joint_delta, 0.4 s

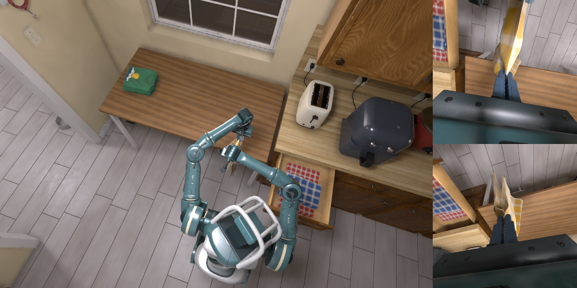R joints 129 -9 -89 71 -69 94 -98, 400 134 1131, 30 0 -95, 1 100 1, 3. L joints 120 18 -100 57 -62 109 -140, 525 137 1113, -11 0 -99, 1 100 0, 4. Torso joints 315. Base. Camera -67 79 2278, 40 13 -91, 35 -94 2

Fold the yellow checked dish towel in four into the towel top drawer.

R500500500500500500500502 L500500500500500500500502 B500432500
